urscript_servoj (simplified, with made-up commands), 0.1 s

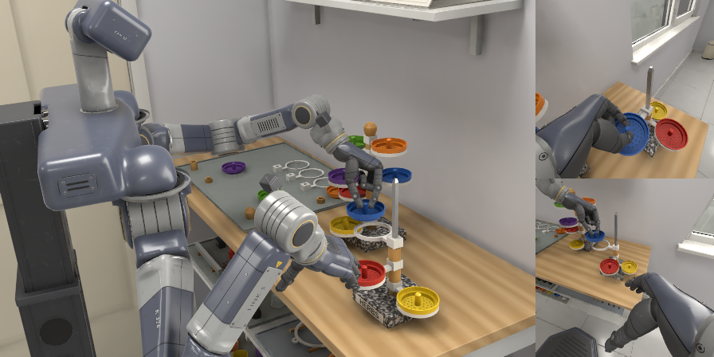R joints 94 54 -48 121 96 -104 22, 322 -292 1072, -13 48 -87, 99 12 -9, 96, tips 15 -12 123, 21 106 124, 4 106 125, -13 107 122, -28 104 102. L joints 23 79 -68 83 75 -65 42, 547 -51 1069, -19 -43 -88, -92 40 1, 0, tips 15 -36 124, 17 -57 125, 6 -45 63, -11 -43 56, -22 -42 51. Torso joints 586. Base. Camera -12 -1152 1631, 28 89 -37, 94 -32 -7
right: servoj([1.6407, 0.9490, -0.8363, 2.1070, 1.6682, -1.8126, 0.3799])
right: rq_move(0)
right: set_thumb([0.015, -0.012, 0.123])
right: set_index([0.021, 0.106, 0.124])
right: set_middle([0.004, 0.106, 0.125])
right: set_ring([-0.013, 0.107, 0.122])
right: set_little([-0.028, 0.104, 0.102])
left: servoj([0.3934, 1.3728, -1.1880, 1.4505, 1.3142, -1.1326, 0.7252])
left: rq_move(254)
left: set_thumb([0.015, -0.036, 0.124])
left: set_index([0.017, -0.057, 0.125])
left: set_middle([0.006, -0.045, 0.063])
left: set_ring([-0.011, -0.043, 0.056])
left: set_little([-0.022, -0.042, 0.051])
set_torso([0.586])
set_base([0.000, 0.000, 0.0000])

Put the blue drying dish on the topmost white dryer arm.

right: servoj([1.6411, 0.9493, -0.8354, 2.1082, 1.6700, -1.8129, 0.3814])
left: servoj([0.3449, 1.3774, -1.1850, 1.3885, 1.3255, -1.1133, 0.6852])
left: rq_move(255)
left: set_thumb([0.017, -0.048, 0.120])
left: set_index([0.018, -0.045, 0.120])
left: set_ring([-0.010, -0.043, 0.056])
